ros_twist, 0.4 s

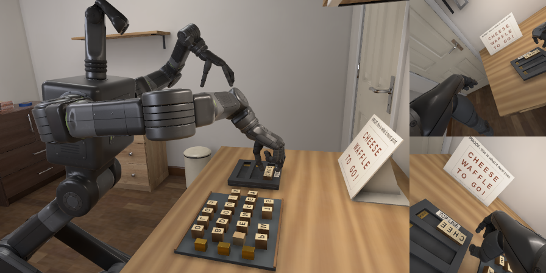R 575 -45 70, 0 0 -100, 99 -12 0, 17, tips 15 24 124, 15 70 125, 6 43 74, -10 40 65, -22 39 59. L 390 319 283, 0 0 -100, -100 0 0, 96, tips 15 12 123, 21 -106 124, 4 -106 125, -13 -107 122, -28 -104 102. Base. Camera 508 -850 406, -14 95 -28, 99 14 -5

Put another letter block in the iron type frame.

right_twist: {linear: {x: -0.018, y: -0.202, z: -0.002}, angular: {x: 0.01, y: 0.00, z: 0.03}}
right_gripper: {position: 0.017}
right_thumb: {thumb_x: 0.000, thumb_y: 0.000, thumb_z: 0.000}
right_index: {index_x: 0.000, index_y: 0.000, index_z: 0.000}
right_middle: {middle_x: 0.000, middle_y: 0.000, middle_z: 0.000}
right_ring: {ring_x: 0.000, ring_y: 0.000, ring_z: 0.002}
right_little: {little_x: 0.000, little_y: 0.000, little_z: 0.000}
left_twist: {linear: {x: 0.000, y: 0.000, z: 0.000}, angular: {x: 0.00, y: 0.00, z: 0.00}}
left_gripper: {position: 0.096}
left_thumb: {thumb_x: 0.000, thumb_y: 0.000, thumb_z: 0.000}
left_index: {index_x: 0.000, index_y: 0.000, index_z: 0.000}
left_middle: {middle_x: 0.000, middle_y: 0.000, middle_z: 0.000}
left_ring: {ring_x: 0.000, ring_y: 0.000, ring_z: 0.000}
left_little: {little_x: 0.000, little_y: 0.000, little_z: 0.000}
cmd_vel: {linear: {x: 0.000, y: 0.000}, angular: {z: 0.000}}
